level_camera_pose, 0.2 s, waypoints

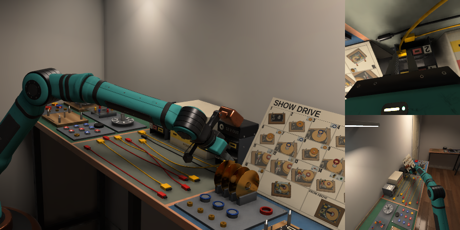R 198 522 1361, 59 67 45, -60 0 80, 22. Camera 576, 1 27 96, 100 -3 0
R549631590559567545440500580022

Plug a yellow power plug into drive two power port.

R550632590561566545440500580000
